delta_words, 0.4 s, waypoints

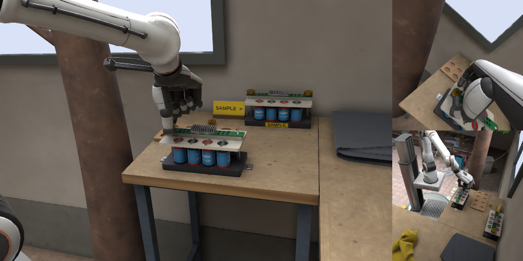R -85 345 832, -1 100 4, 15 -4 99, 17, tips 22 39 155, 24 92 157, 8 61 105, -14 58 94, -30 56 85. Base. Camera 438, -3 39 92, 100 7 0

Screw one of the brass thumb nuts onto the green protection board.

R left 3 down 1 away 1 tipaway 0 close 3t503503499i500499500m500500500r500500500l500500500 B500500500
